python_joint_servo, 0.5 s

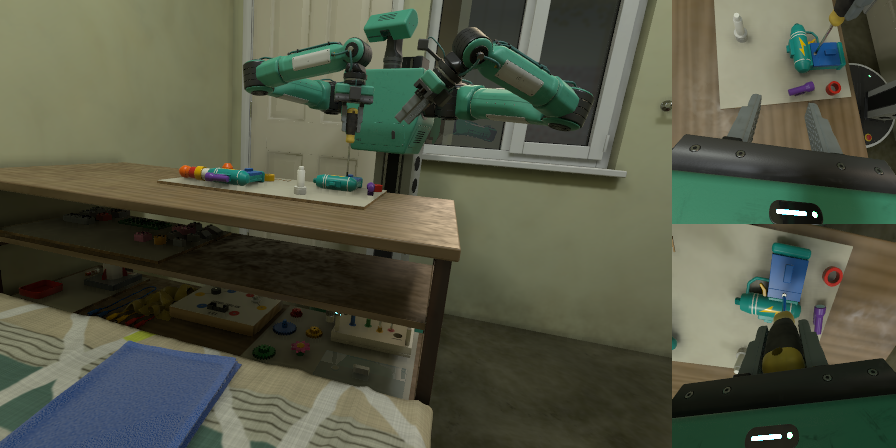R joints 92 10 -80 104 94 -100 -120, 460 70 955, 0 0 -100, -57 82 0, 32. L joints 75 67 -62 106 121 -78 -51, 539 268 987, -1 -67 -74, -100 0 1, 50. Torso joints 524. Camera 1447 623 921, -84 -49 -23, -52 85 8
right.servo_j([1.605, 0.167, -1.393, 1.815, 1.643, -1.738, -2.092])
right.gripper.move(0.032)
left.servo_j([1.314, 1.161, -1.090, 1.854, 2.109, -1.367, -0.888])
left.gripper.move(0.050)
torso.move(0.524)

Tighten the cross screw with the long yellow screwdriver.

right.servo_j([1.595, 0.168, -1.407, 1.816, 1.630, -1.727, -1.568])
right.gripper.move(0.023)
left.servo_j([1.314, 1.159, -1.090, 1.850, 2.109, -1.368, -0.889])
